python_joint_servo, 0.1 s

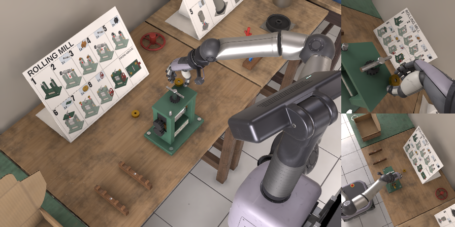R joints 153 58 19 108 -78 -36 20, 517 -253 194, 0 0 -100, 97 25 0, 34, tips 13 16 105, 18 62 105, 4 62 105, -10 63 102. Torso joints 732. Base. Camera -21 465 1241, 37 -46 -81, -78 -62 0
arm.servo_j([2.675, 1.015, 0.332, 1.886, -1.362, -0.629, 0.352])
arm.gripper.move(0.034)
arm.move_thumb(0.013, 0.016, 0.105)
arm.move_index(0.018, 0.062, 0.105)
arm.move_middle(0.004, 0.062, 0.105)
arm.move_ring(-0.010, 0.063, 0.102)
torso.move(0.732)
base.move(0.000, 0.000, 0.000)

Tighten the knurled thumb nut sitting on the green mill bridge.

arm.servo_j([2.460, 1.136, 0.594, 1.711, -0.978, -0.799, -0.473])
arm.move_thumb(0.012, 0.016, 0.105)
